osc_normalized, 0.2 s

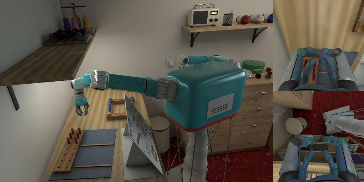R 367 -136 147, -2 1 -100, -50 87 2, 40, tips 0 -27 123, 27 0 123, 0 26 123, -26 0 123. L 426 642 115, -1 0 -100, 41 -91 0, 27, tips 0 20 124, 20 0 123, 0 -20 123, -20 0 123. Base. Camera -718 775 792, 81 -38 -44, -45 -89 -5

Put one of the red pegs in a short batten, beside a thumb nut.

[0.000, 0.000, 0.000, 0.000, 0.000, 0.000, 0.37, 0.000, 0.000, 0.000, 0.000, 0.000, 0.000, 0.000, 0.000, 0.000, 0.000, 0.000, 0.000, -0.165, 0.234, -0.001, 0.000, 0.000, 0.000, 0.58, 0.000, 0.000, 0.000, 0.000, 0.000, 0.000, 0.000, 0.000, 0.000, 0.000, 0.000, 0.000, 0.000, 0.000, 0.000]
